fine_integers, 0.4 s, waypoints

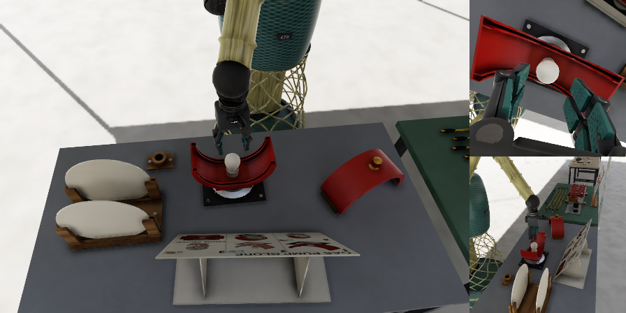R 674 -264 207, 1 0 -100, 7 -100 0, 60. Camera 1211 -341 913, -57 9 -82, 14 99 1
67425,-26419,20732,-31378,-1080,-137,6041

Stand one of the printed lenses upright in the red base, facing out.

68557,-29159,28631,-30774,-5970,-13,6841
